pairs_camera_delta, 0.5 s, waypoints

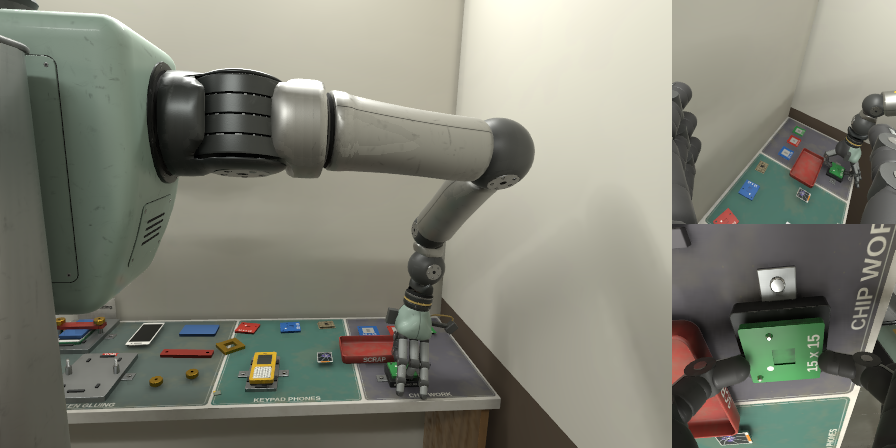R 140 315 877, -20 97 15, 9 17 -98, 46, tips 0 -33 129, 23 91 139, 0 31 131, -23 86 142. L -267 -198 875, 84 13 53, 52 7 -85, 126, tips 0 76 145, 23 -74 147, 0 -74 147, -23 -74 147. Base. Camera 500, 2 -98 -20

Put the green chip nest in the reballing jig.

R: position x=+1 y=+3 z=+1 grip=-15 thumb thumb_x=+0 thumb_y=+3 thumb_z=-1 index index_x=+0 index_y=+1 index_z=+0 middle middle_x=+0 middle_y=-6 middle_z=-2 ring ring_x=+0 ring_y=+1 ring_z=+0 | L: position x=+0 y=+0 z=+0 rotation rx=+0.0 ry=+0.0 rz=-0.1 | base forward=+0 left=+0 turn_left=+0.0
